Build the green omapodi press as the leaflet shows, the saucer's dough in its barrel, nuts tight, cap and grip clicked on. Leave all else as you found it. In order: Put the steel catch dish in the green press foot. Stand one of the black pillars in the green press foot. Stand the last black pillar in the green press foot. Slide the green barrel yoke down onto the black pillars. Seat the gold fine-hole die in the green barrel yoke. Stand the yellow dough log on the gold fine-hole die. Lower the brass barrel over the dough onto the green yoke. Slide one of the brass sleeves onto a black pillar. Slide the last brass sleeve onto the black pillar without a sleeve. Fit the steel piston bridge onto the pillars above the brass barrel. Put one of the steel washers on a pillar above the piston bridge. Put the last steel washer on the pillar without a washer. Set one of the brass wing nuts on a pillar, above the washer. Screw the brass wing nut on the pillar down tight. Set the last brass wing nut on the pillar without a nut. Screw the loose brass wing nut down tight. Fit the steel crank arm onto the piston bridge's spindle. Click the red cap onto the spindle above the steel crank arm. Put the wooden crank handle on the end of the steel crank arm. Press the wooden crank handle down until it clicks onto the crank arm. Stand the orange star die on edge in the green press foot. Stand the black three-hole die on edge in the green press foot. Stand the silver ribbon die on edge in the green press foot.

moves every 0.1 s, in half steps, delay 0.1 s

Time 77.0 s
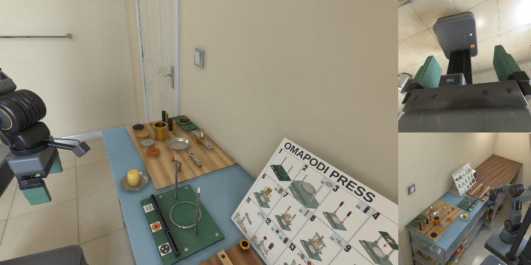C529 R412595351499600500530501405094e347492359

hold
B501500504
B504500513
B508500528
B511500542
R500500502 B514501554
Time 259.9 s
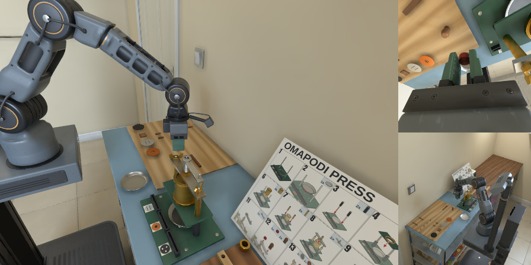C529 R486597403499600501513501401019e414505400

R523418407500512500500
R523416407500512500500
R521420407500512500500
R521434405498512500500
R519460414498510500500
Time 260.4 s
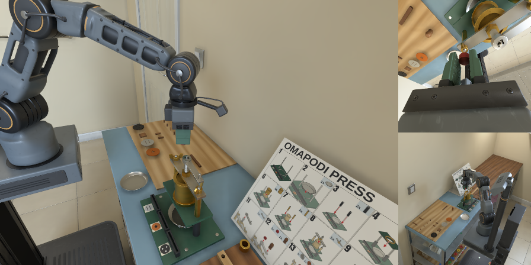C529 R492575379499600501502501400019e412504392

R514504442
R506538475500502500500
R502536496
R500514502
hold
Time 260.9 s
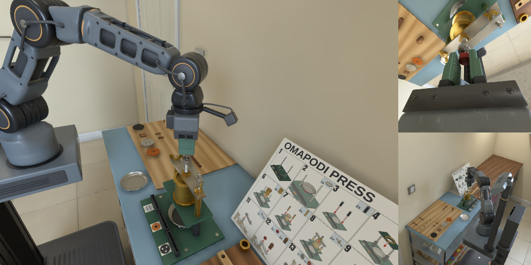C529 R495576366499600501498501400019e416508386

hold
hold
hold
R498502500
R494506503
R494508503500500502500
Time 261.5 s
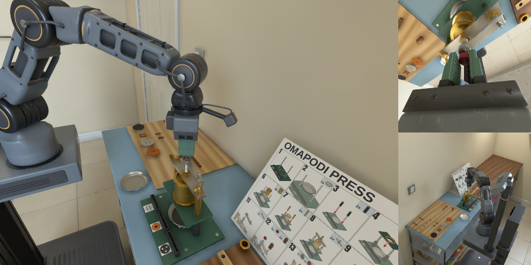C529 R495576367499600501498501400019e416508387

R500508500
R506508497
R506510497
R502510500
R500510500
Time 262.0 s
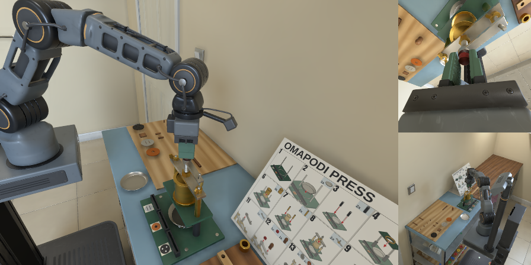C529 R495578367498600501498501400019e417508386

hold
hold
hold
R500512500
R498522500
R500528500
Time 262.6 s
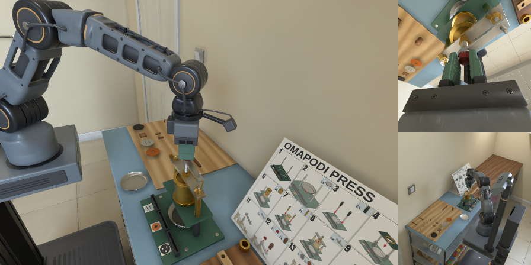C529 R495579367499600501498501400019e417509386

R500534500
hold
hold
R500526500
R500520500
R500514500
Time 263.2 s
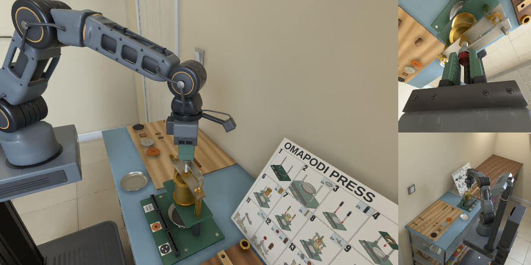C529 R495579367500600501498501400019e417509386

R500510500
hold
hold
R502500500500500500500
hold
hold
hold
R500500500
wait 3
